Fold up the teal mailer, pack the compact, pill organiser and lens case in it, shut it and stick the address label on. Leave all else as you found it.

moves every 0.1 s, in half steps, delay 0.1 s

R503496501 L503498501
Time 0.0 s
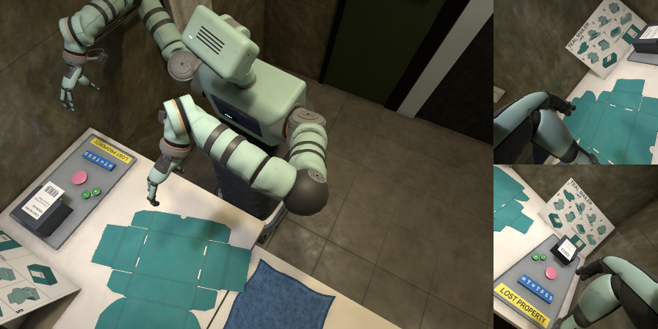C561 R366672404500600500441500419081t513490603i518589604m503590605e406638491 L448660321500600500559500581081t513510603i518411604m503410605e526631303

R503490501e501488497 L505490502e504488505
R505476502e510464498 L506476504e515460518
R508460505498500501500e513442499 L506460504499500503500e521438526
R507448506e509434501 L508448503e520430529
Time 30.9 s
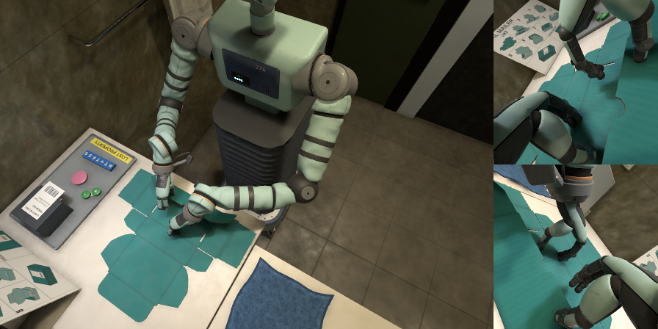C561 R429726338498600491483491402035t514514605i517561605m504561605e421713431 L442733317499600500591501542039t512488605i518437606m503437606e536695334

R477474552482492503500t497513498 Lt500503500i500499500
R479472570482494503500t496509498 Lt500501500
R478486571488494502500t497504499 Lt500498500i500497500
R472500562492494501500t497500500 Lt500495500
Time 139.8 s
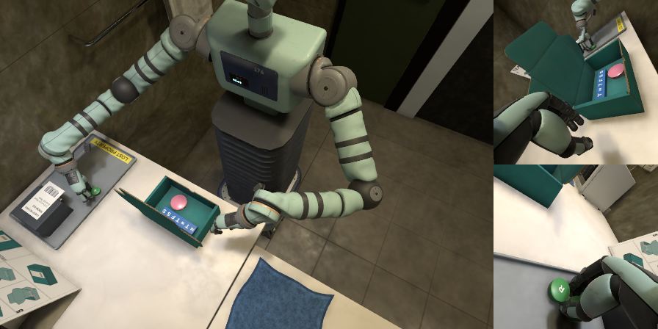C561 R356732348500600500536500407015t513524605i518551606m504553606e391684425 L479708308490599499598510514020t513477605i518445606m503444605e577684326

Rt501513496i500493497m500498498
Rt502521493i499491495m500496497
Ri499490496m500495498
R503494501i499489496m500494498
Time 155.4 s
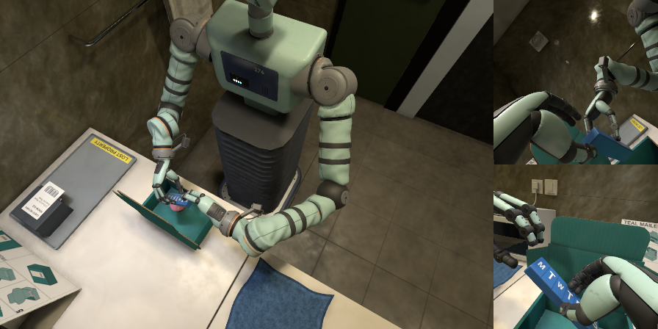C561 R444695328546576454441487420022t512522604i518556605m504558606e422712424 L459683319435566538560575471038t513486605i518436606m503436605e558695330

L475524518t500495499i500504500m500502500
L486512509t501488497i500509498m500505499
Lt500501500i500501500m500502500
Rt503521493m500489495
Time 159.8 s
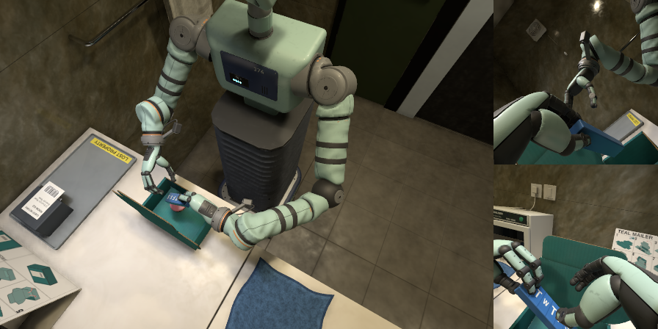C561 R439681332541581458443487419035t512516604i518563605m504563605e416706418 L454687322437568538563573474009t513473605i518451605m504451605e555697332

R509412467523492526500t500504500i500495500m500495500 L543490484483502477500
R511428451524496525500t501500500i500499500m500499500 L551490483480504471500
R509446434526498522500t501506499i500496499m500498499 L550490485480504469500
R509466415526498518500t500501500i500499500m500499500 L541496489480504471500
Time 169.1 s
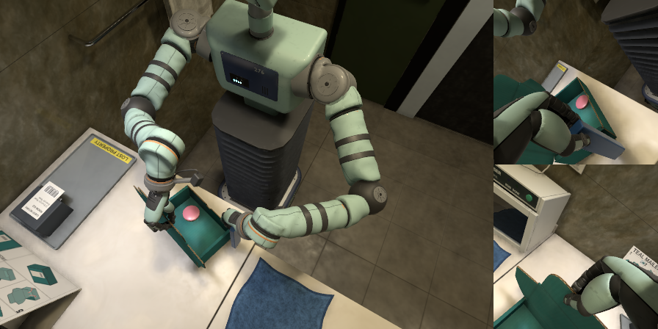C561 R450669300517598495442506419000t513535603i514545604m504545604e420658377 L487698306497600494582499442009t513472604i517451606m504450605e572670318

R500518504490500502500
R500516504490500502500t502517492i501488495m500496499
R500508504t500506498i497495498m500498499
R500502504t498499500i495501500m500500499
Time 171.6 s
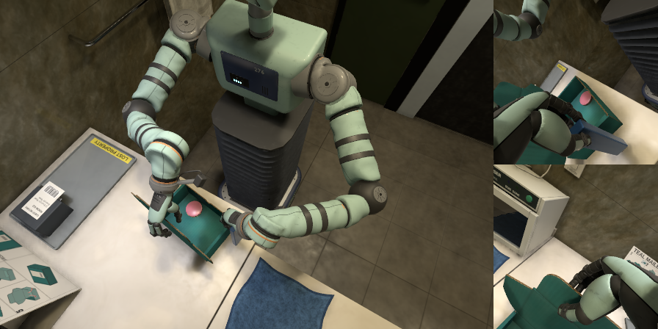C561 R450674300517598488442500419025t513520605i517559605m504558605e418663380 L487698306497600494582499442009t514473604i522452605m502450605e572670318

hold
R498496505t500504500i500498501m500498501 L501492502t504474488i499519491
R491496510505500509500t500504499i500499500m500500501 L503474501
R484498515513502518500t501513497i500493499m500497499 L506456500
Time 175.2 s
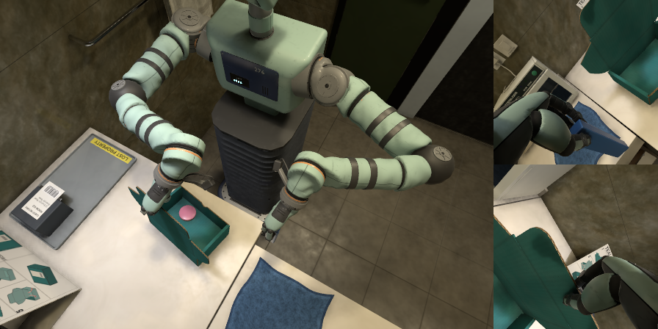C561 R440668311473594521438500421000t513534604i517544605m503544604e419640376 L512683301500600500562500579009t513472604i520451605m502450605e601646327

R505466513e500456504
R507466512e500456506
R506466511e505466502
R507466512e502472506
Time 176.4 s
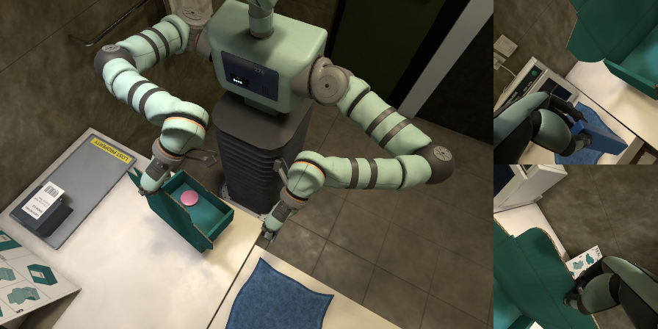C561 R444651315473594521438500421000t513534604i517544605m503544604e420618380 L512683301500600500562500579009t514473604i522452605m502451605e601646327

L490500495t504475490i495515493m501508496
L482504486t504477491
L478506483t504479492i495514494m501507497
L477506483t504480492i497514494
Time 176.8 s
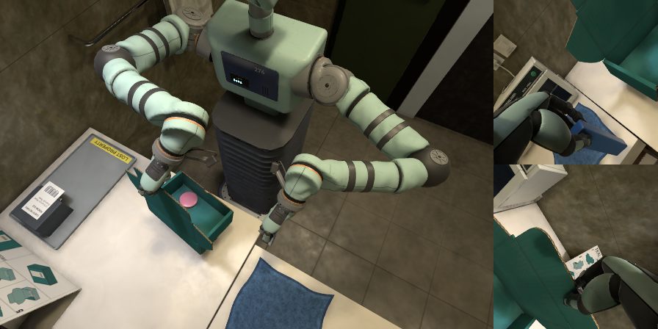C561 R444651315473594521438500421000t513534604i517544605m503544604e420618380 L510684299500600500562500579010t514473605i520452605m502451604e599648325

L477504483t503480493i498513494m501505498
L479504484t502481493
L479506484
L479504484t501482494i499513495
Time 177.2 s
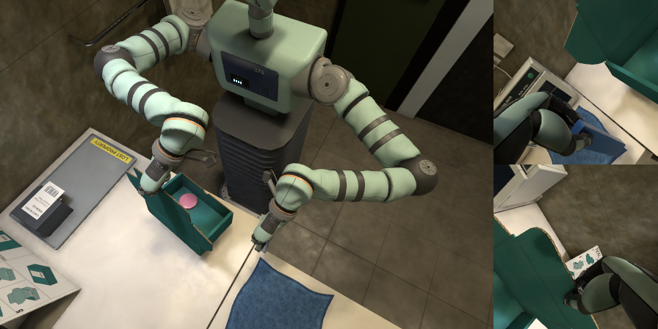C561 R444651315473594521438500421000t513534604i517544605m503544604e420618380 L505686295500600501562500579010t515473605i518451605m503452604e593652322

L478504483
Rt503526486i499482490m500494497 L479504484
L486502492t501482494
hold
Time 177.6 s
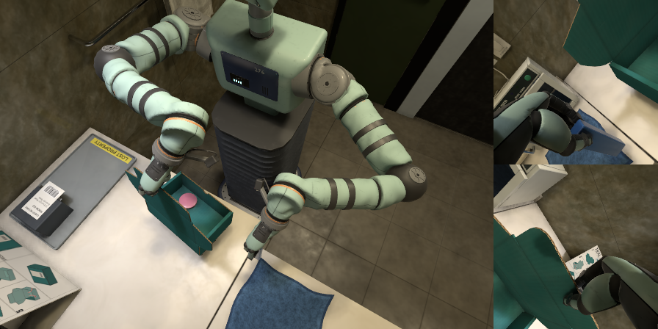C561 R444651315473594521438500421000t513534604i517544605m503544604e420618380 L501688290500600501562500579010t515474605i519451605m503452604e588655320

R500496506
hold
hold
hold
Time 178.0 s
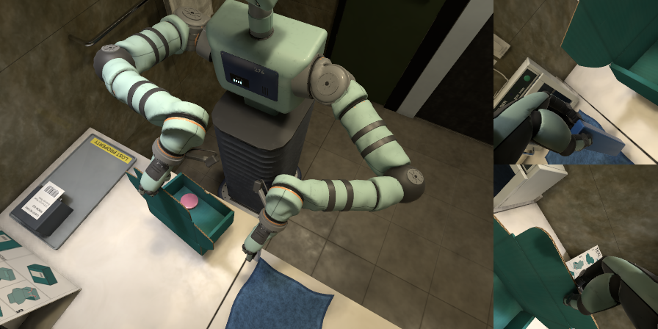C561 R444651315473594521438500421000t513534604i518544605m503544604e420618380 L500688290500600500562500579010t515474605i519451605m503452604e588655320

hold
R507496506500488500500 L501496504t500482494m501504499
R514496508500476500500 L506494504498498501500
R516494509500472500500 L507494506
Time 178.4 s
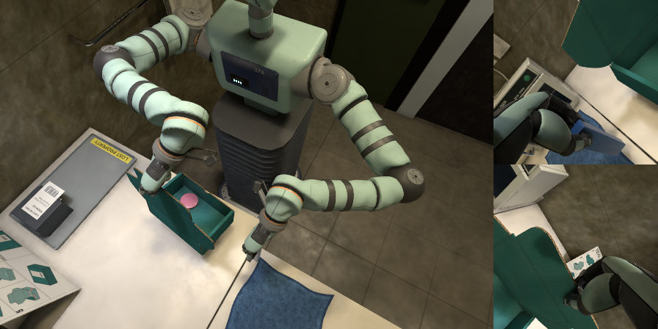C561 R445651315472594520441500419000t513534604i518544605m503544604e419619380 L500688290500600500562500579010t514474605i519451605m503451605e588655320

R519496510500472500500 L507496506
R519496510500472500500 L506496504
R518496508500472500500 L506496504502498499500
R516498509500474500500e490534497 L506496504
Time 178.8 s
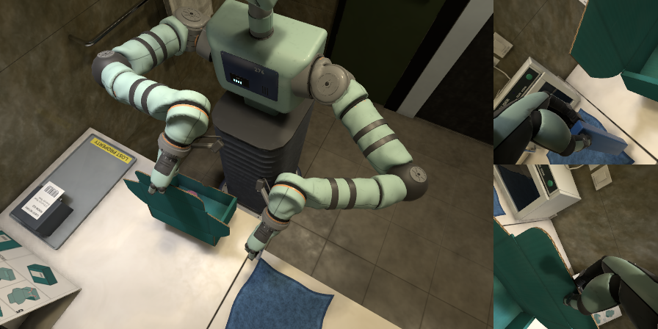C561 R449651316469594513460499408000t513534604i518544605m503544604e416623380 L502688290499600500561501579010t513474605i519451605m504451605e590655321

R516496509499474498500 L506496504
R516496509502472499500 L507496506
R517496511502472499500 L507496506
R517496511500474500500 L507496506500498500500
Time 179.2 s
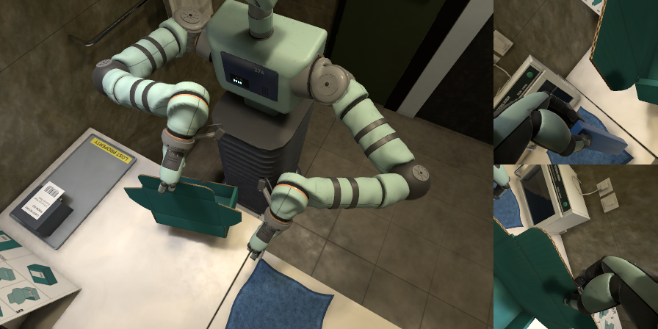C561 R452651317467594506481500402000t513534604i518544605m503544604e414629380 L503688291499600501560500580010t513474605i519451605m504451605e591654321

R516496509500474500500 L506494504
R516498509500472500500 L506494504
R516498509500472500500 L506496504
R516496509500472500500e501534497 L506496504
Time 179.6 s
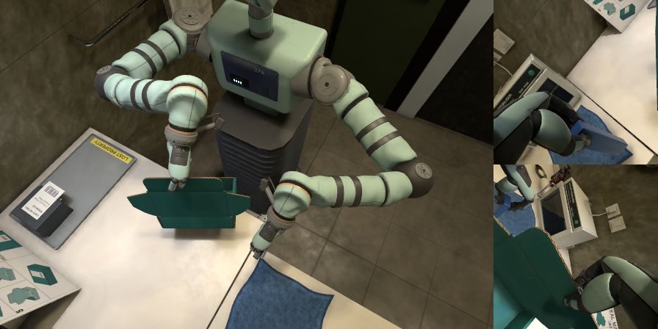C561 R456651318466594499502500400000t513534604i518544605m503544604e412634380 L505688291499600501560500580010t513474605i519451605m504451605e592653322

R516494509500474500500 L506496504498498501500
R516496509500474500500 L507496506
R516498509500472500500 L507496506
R517496511500472500500 L506494504t503482493m500505497
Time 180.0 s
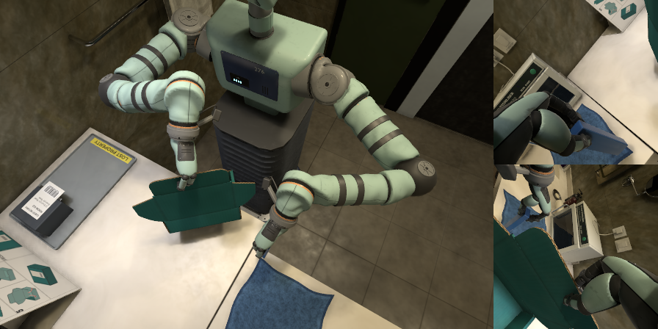C561 R460651319467594492523500403000t513534604i518544605m503544604e412640380 L507688292499600500559501581010t513474605i519451605m504451605e594653323

R516496509500472500500 L504496505
R516498509500474500500 L504496505500498500500
R516496509500474500500 L506496504
R516496509500472500500e507526497 L507496506
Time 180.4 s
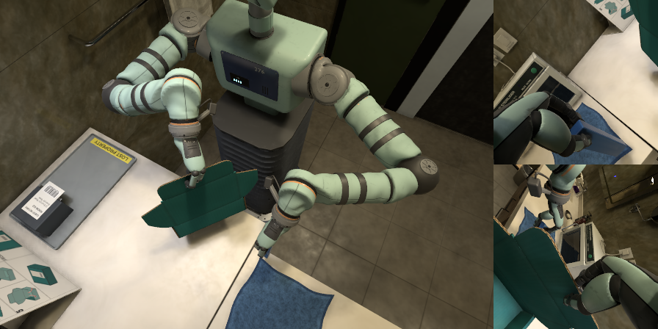C561 R464651320469594485543499410000t513534604i518544605m503544604e412645380 L508687292499600500558501581010t513473604i519451605m504451605e595652323

R516496509502472499500e507528497 L507496506
R514496510500474500500t502526486 L506496504
R514496510500474500500 L506496504499498498500
R516496509500472500500 L507494506
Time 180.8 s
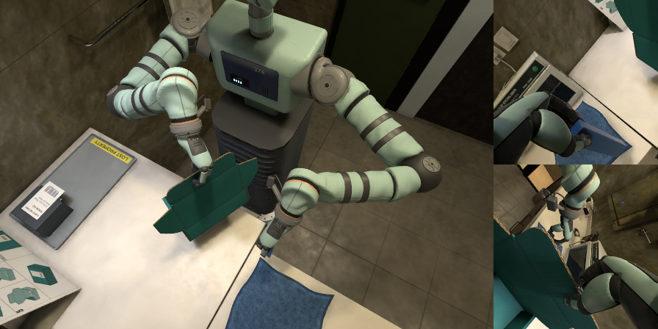C561 R468651321473594479561500421000t513534604i518544605m503544604e413650380 L509687292499600500558501581010t513473604i519451605m504451605e597651324

R515496507500472500500 L507494506
R515496507500472500500 L506496504
R516496509500472500500 L506496504
R514496510500474500500
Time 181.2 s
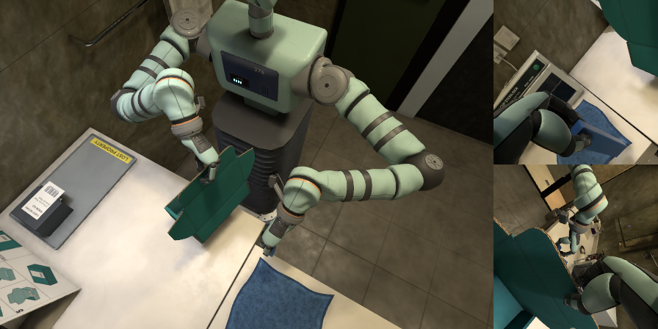C561 R472650322478594473577500436000t512534604i518544605m503544604e415653379 L511687293500600500557500582010t513473604i519451605m504451605e598650325

R514498508500476500500e513516495
R508498505500484500500
R502496506
hold
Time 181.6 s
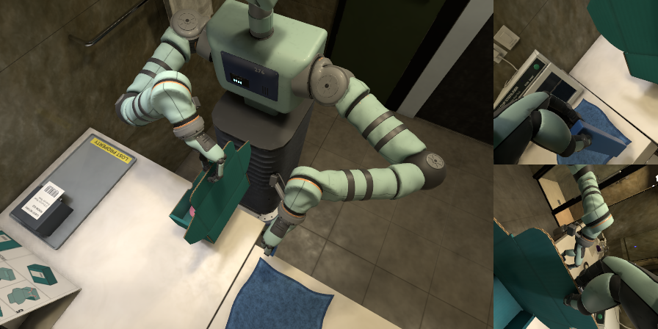C561 R475651323484594470587499450000t512534604i518544605m503544604e417655379 L511687293500600500557500582010t513473604i519451605m504451605e598650325

hold
B500501499
B498506494
B494515483
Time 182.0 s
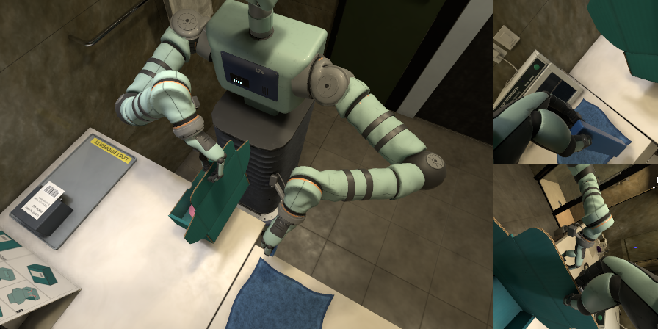C561 R475650323484594470587499450000t512534604i518544605m503544604e417655379 L511687293500600500558500582010t513473604i519451605m504451605e598650325

B491525471
L510496503501498502500 B488536461
L511498500 B485545452
B483552444
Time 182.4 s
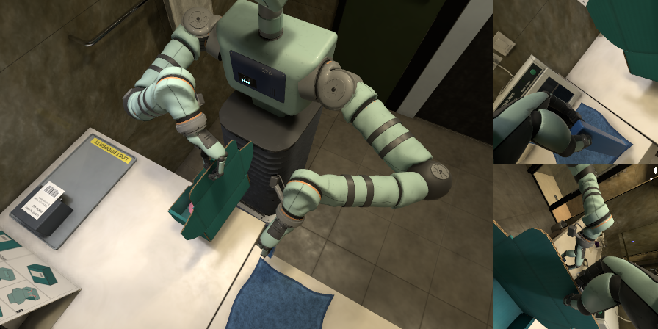C561 R476650325482594471582499443000t512534604i518544605m503544604e424655384 L510687292500600500564500577010t514473604i519451605m504451605e601650316

B482557438
B481560435
B481561433
B481560434
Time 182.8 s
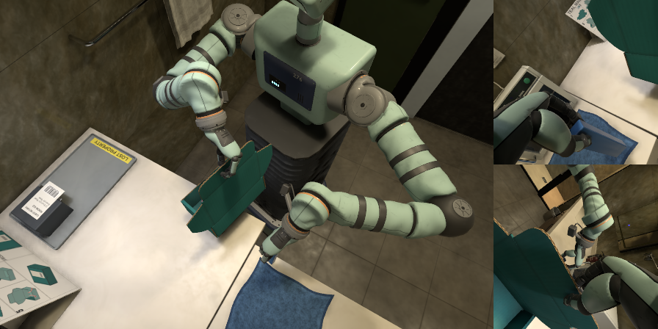C561 R484650326476594475570499429000t512534604i518544605m503544604e443655395 L511687287499600500577500564010t514473604i519451605m504451605e603650295

B482557437
B483553442
B485546450
B488538458
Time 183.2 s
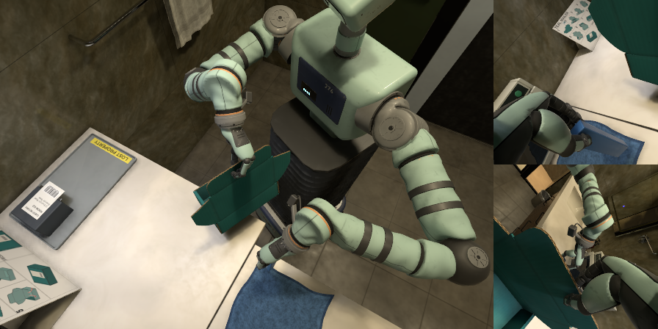C561 R491650326472594481555500417000t512534604i518544605m503544604e463655402 L509687283499600500588500548010t514473604i519451605m504451605e601650272

B490528469
B493518480
B497508491
B496505493
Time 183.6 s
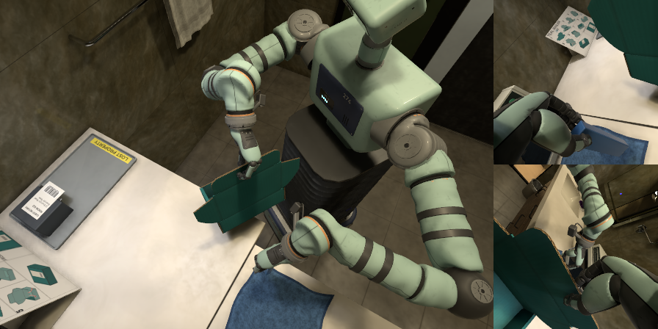C561 R494650325470594484546500411000t512534604i518544605m503544604e474656404 L508687280499600501592500539010t514473604i519451605m504451605e598650261

B489509486
B480516474
B472523463
B465529454
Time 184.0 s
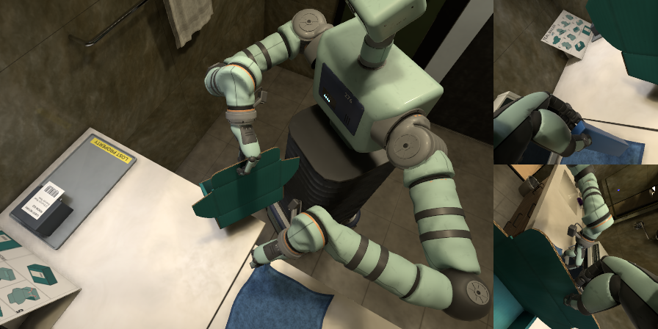C561 R494651329470594485542499409000t512534604i518544605m503544604e481655407 L507687283500600500594500534010t514473604i519451605m504451605e599650259

B459534446
B455538440
B453541436
B452543434
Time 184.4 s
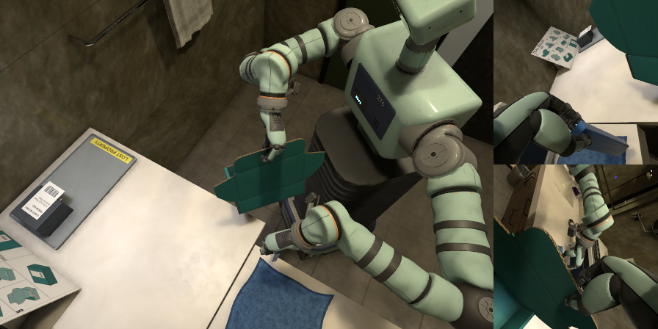C561 R509650338467594490527499404000t512534604i518544605m503544604e507655418 L514687291500600500598500519010t514473604i519451605m504451605e599650252

B452542435
B454540438
B457537442
B461533448
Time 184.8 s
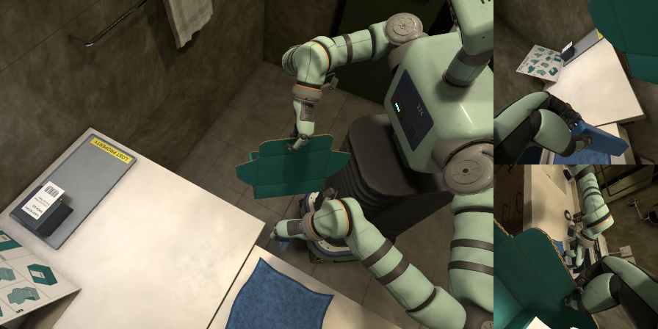C561 R526650345466594497507499400000t512534604i518544605m503544604e540655424 L521687298500600501600500499010t514473604i519451605m504451605e596650243

Lt501482494m500504499 B467528457
R498498505m501493497 B475521467
B483514477
B491507488
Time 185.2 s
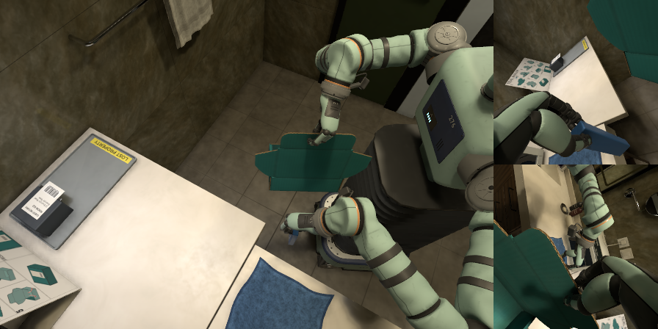C561 R539650347466594502493500400000t512534604i518544605m503544604e563656425 L528687301500600501599501485010t514473604i519451605m504450605e594650238

hold
hold
hold
hold
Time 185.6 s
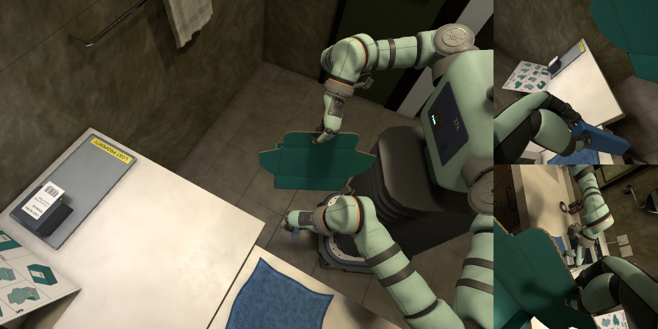C561 R539651349466594502491499400000t512534604i518544605m503544605e566656425 L528687303500600501599500483010t514473604i519451605m504450605e593650237

hold
hold
hold
hold
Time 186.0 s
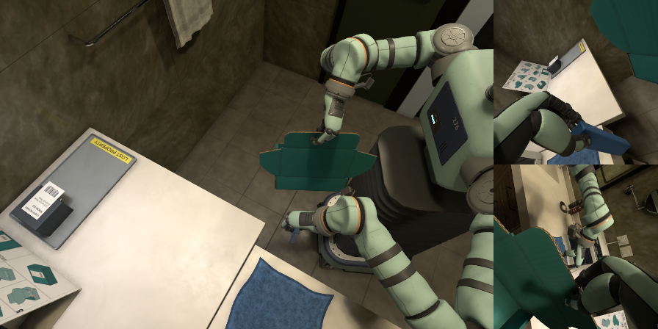C561 R540650348466594503491500400000t512534604i518544605m503544605e566655424 L528687302500600501599500483010t514473604i519451605m504450605e594650237

hold
hold
Le496524506
Rm501492496 Le495562510
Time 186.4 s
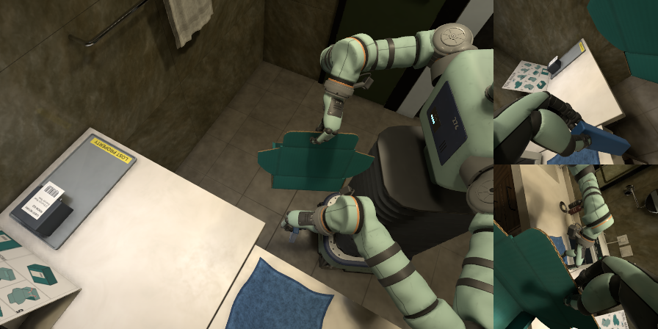C561 R540650349466594502491499400000t512534604i518544605m503544605e566655424 L528687303500600501599500483010t514473604i519451605m504450605e594650237

Le494588519
Le492598531
Le490598542
Le490598553
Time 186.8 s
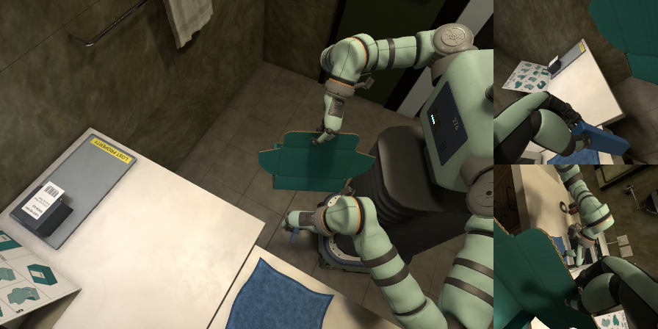C561 R540650348466594502491499400000t512534604i518544605m503544605e566655424 L528687303500600501598500483010t514473604i519451605m504450605e593666241

Le490594564
Le487588573
Le486582582
Le489556566
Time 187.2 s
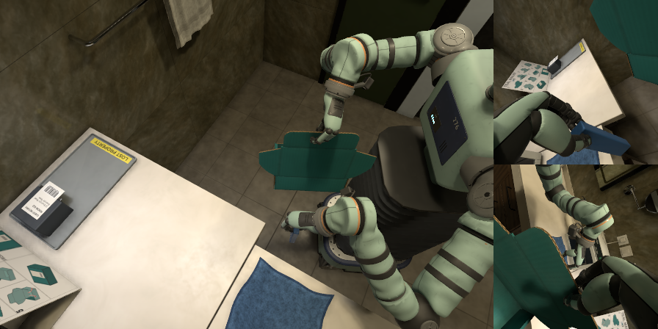C561 R540650348466594502491499400000t512534604i518544605m503544605e566655424 L528687302500600501599500483010t514473604i519451605m504450605e591687254

hold
Lt501482494m500506498
hold
hold
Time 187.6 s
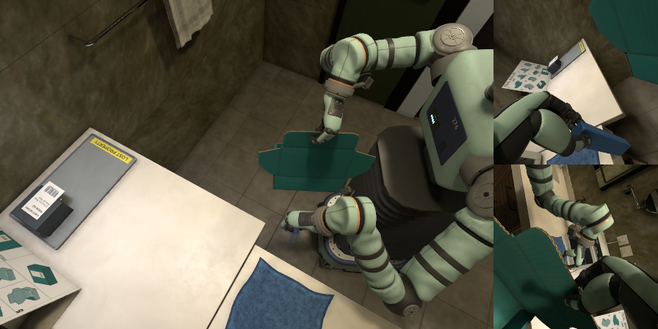C561 R540650349466594502491499400000t512534604i518544605m503544605e566655424 L528687303500600501599500483010t513473604i519451605m504450605e590694262

R507524502 L519520510
R510554503 L536546516e541544517
R510562505 L541554517e549550522
R510562505 L541554517e552546519
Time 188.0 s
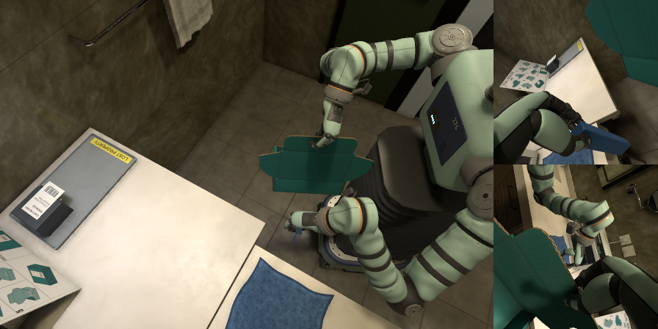C561 R541657348466594503491500400000t512534604i518544605m503544605e567661425 L532693304500600501599500483010t513473605i519451605m504451605e594699264

R510564503 L538556516e554542518
R509564501502500499500 L535558513497502499500e558538517
R506566500 L528562511
R505568502 L523566509
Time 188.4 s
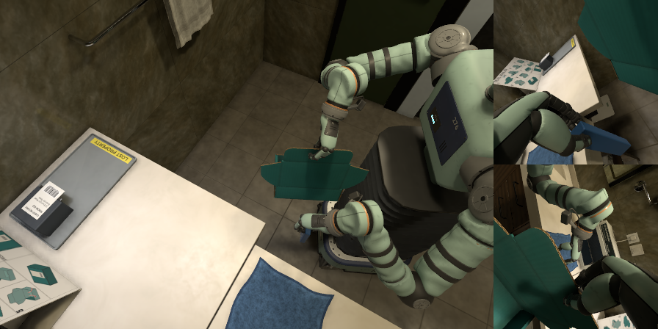C561 R542672349466594503491500400000t512534604i518544605m503544605e571673426 L539706307500600500598500482010t513473605i519451605m504451605e607708267

R505570502e532560501 L517570506
R504570500 L512572504
R504570500 L511574502
R505570502 L511576502
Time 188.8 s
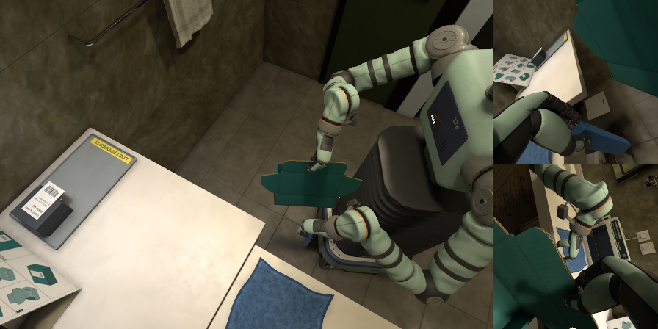C561 R543688349466594503491500400000t512534604i518544605m503544605e578686427 L543722308500600500598500482010t513473605i519451605m504451605e620713269

R503570503 L510576503
R503570501e539546500 L509574501
R503570501 L511574500
R504570500e528526513 L511574502
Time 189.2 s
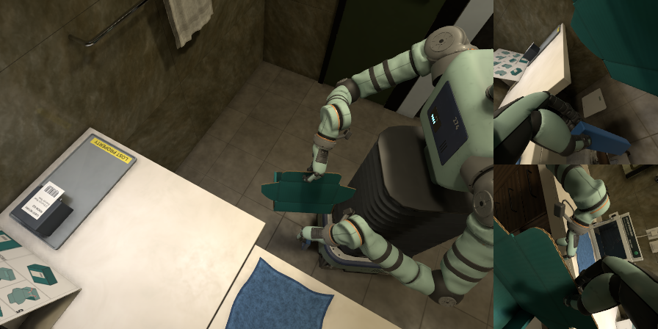C561 R543705349466594503491500400000t512534604i518544605m503544605e586696428 L545740308500600499598500482010t513473605i519451605m504451605e630715269

R504570500e519514521 L510574503
R505572502e521518516 L509576501
R503572503 L509574501
R503570501t502527485i499482491m502492495 L509574501
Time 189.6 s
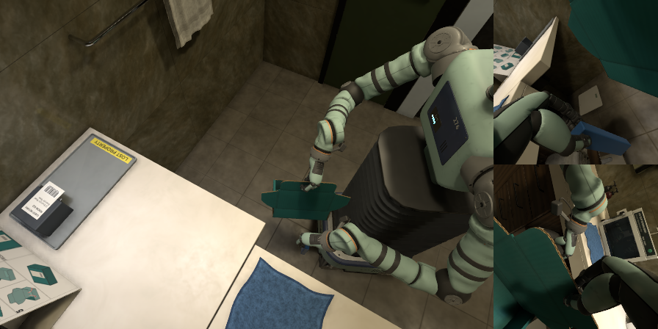C561 R544722349466594503491500400000t512534604i518544605m503544605e592701431 L547758308500600500598499482010t513473605i519451605m504451605e635715270

R504568500 L510574503
R504570500 L510574503
R504570500m499495498 L509574501
R504564500i500483492m499496499 L509568501
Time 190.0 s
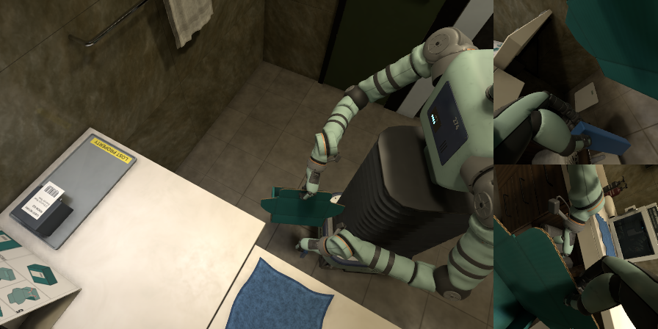C561 R544738349466594503491500400000t512534604i516544605m505544604e598706431 L548775309500600500598500482010t513473605i519451605m504451605e636717273

R503538501 L507540502
Rt503526486i500482491m500493496 L504510500
hold
R503496501
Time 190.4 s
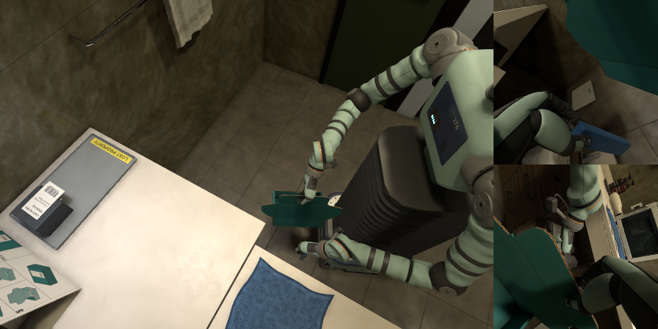C561 R544748349466594503491500400000t512535604i517545605m504545605e600708430 L549785309500600500598500482010t513473605i519451605m504451605e636718275

hold
hold
R502496499 L500496500
R499496498
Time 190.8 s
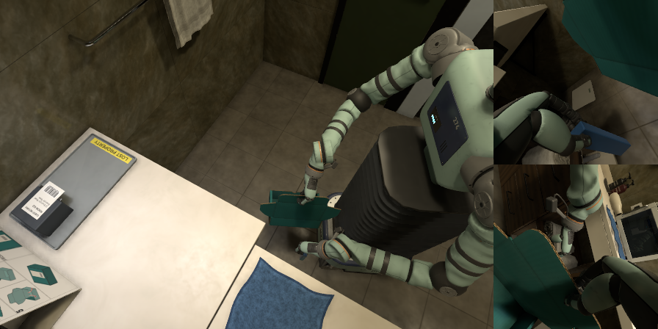C561 R544748349466594503491500400000t512535604i517544605m504545604e600708430 L550785309500600500598500482010t513473605i519451605m504451605e636718275

L500498500i498512495m500506496
hold
R503496501
hold
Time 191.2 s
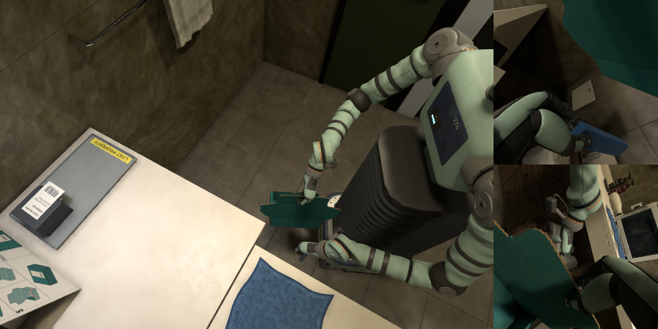C561 R544748348466594503491500400000t512535604i517544605m504545604e600708429 L549786309500600500598500482010t513474605i517451605m503451604e635718275

R503500501 L503498501
R503506501e498510501 L503506501e501510502
R503516501e493520505 L503516501e502522506
R501526502e488530509 L502526499e504532505
